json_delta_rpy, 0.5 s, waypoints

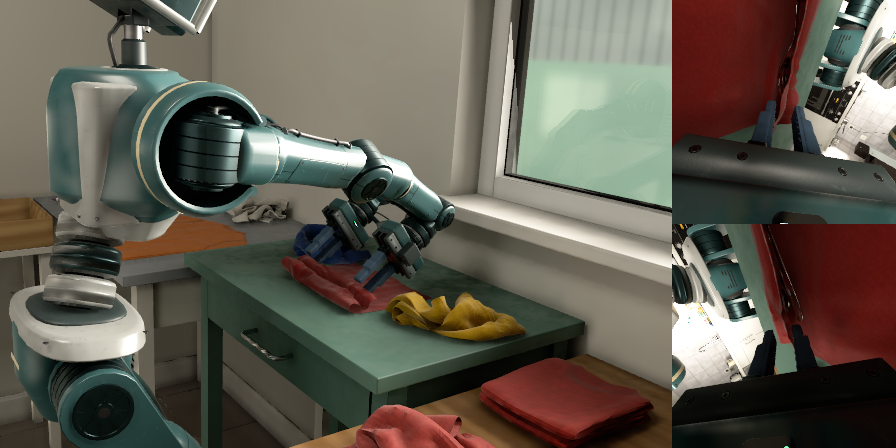R 444 -74 861, -80 0 -59, 59 0 -80, 22. L 453 119 865, -80 -1 -59, -59 -1 80, 22. Base. Camera -340 -1106 1291, 55 80 -24, 83 -56 4

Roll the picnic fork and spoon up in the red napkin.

{"right": {"position": {"x": 8.1, "y": -1.0, "z": 12.0}, "rotation": {"roll": 0.0, "pitch": -4.5, "yaw": 0.0}, "grip": 0.31}, "left": {"position": {"x": 6.2, "y": -1.1, "z": 12.1}, "rotation": {"roll": 0.0, "pitch": -4.6, "yaw": 0.0}, "grip": 0.31}}
